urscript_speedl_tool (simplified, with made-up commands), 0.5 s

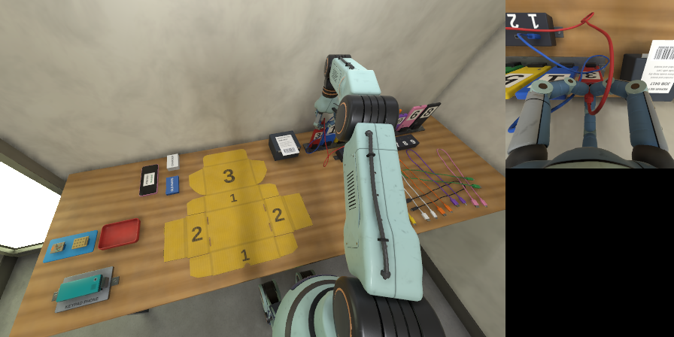R 303 589 643, 4 99 -13, -96 8 27, 5, tips 0 -11 132, 8 4 130, -10 6 133. Base. Camera 1509, 0 82 58, 100 0 0

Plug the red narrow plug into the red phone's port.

speedl(in_tool([-0.004, 0.004, 0.030, 0.02, 0.03, 0.00]), a=5)
rq_move(255)
set_thumb([0.000, 0.000, 0.000])
set_index([0.002, 0.000, 0.002])
set_middle([0.000, 0.000, 0.000])
set_base([0.000, 0.000, 0.000])
